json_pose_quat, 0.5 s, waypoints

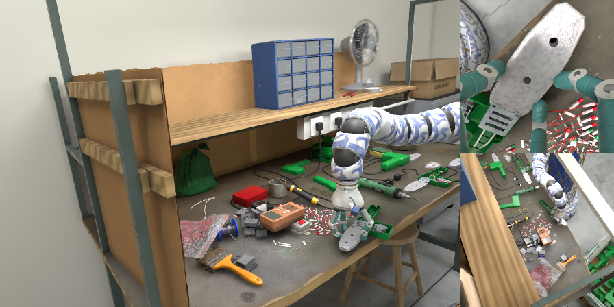R 636 170 30, -2 0 -100, 89 -45 -2, 48, tips 0 -45 147, 21 16 144, -20 15 144. Camera 796 1071 555, 19 -94 -27, -98 -17 -9
{"arm": {"position": [0.636, 0.170, 0.030], "rotation": [0.008, -0.850, -0.526, 0.009], "gripper": 0.048, "thumb": [0.000, -0.045, 0.147], "index": [0.021, 0.016, 0.144], "middle": [-0.020, 0.015, 0.144]}}

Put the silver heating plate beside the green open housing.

{"arm": {"position": [0.636, 0.170, 0.022], "rotation": [0.006, -0.855, -0.519, 0.006], "gripper": 0.033, "thumb": [0.000, -0.011, 0.136], "index": [0.019, -0.006, 0.139], "middle": [-0.021, -0.004, 0.140]}}
